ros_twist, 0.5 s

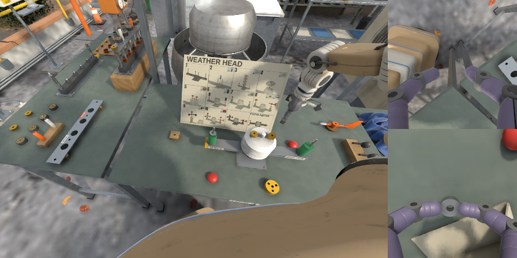R 360 -586 42, 0 1 -100, -50 87 0, 18, tips 0 -20 130, 0 14 131. L 318 412 266, 0 0 -100, 94 34 0, 33, tips 0 25 146, 0 -24 146. Base. Camera 85 -28 598, 55 -22 -81, -37 -93 0

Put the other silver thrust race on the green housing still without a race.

right_twist: {linear: {x: -0.018, y: 0.104, z: 0.252}, angular: {x: 0.00, y: -0.13, z: 0.00}}
right_gripper: {position: 0.003}
right_thumb: {thumb_x: 0.000, thumb_y: 0.000, thumb_z: 0.000}
right_index: {index_x: 0.000, index_y: 0.000, index_z: 0.000}
left_twist: {linear: {x: 0.000, y: 0.000, z: 0.000}, angular: {x: 0.00, y: 0.00, z: 0.00}}
left_gripper: {position: 0.033}
left_thumb: {thumb_x: 0.000, thumb_y: 0.000, thumb_z: 0.000}
left_index: {index_x: 0.000, index_y: 0.000, index_z: 0.000}
cmd_vel: {linear: {x: 0.000, y: 0.000}, angular: {z: 0.000}}
